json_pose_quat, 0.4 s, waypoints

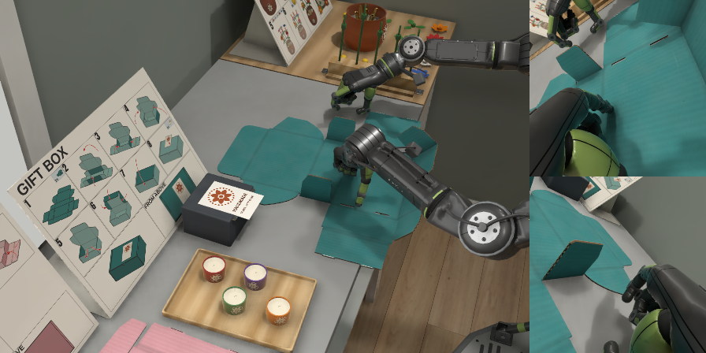R 673 -214 26, 27 23 -94, 73 59 35, 31, tips 16 15 107, 16 79 108, 6 43 74, -10 40 66, -22 39 60. L 575 27 12, 1 0 -100, -38 92 -1, 73, tips 16 13 122, 15 -106 123, 6 -43 74, -10 -40 66, -21 -39 59. Base. Camera 364 1099 948, 29 -70 -65, -92 -39 1
{"right": {"position": [0.673, -0.214, 0.026], "rotation": [0.074, 0.421, 0.889, 0.162], "gripper": 0.031, "thumb": [0.016, 0.015, 0.107], "index": [0.016, 0.079, 0.108], "middle": [0.006, 0.043, 0.074], "ring": [-0.010, 0.040, 0.066], "little": [-0.022, 0.039, 0.060]}, "left": {"position": [0.575, 0.027, 0.012], "rotation": [0.007, -0.195, 0.981, -0.003], "gripper": 0.073, "thumb": [0.016, 0.013, 0.122], "index": [0.015, -0.106, 0.123], "middle": [0.006, -0.043, 0.074], "ring": [-0.010, -0.040, 0.066], "little": [-0.021, -0.039, 0.059]}, "base": [0.000, 0.000, 0.000]}

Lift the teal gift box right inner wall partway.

{"right": {"position": [0.663, -0.214, 0.000], "rotation": [0.076, 0.422, 0.889, 0.160], "index": [0.015, 0.079, 0.108], "middle": [0.006, 0.044, 0.074]}, "left": {"position": [0.571, 0.030, -0.003], "rotation": [0.001, -0.190, 0.982, 0.010], "gripper": 0.058, "thumb": [0.014, 0.008, 0.123], "index": [0.019, -0.099, 0.126]}}
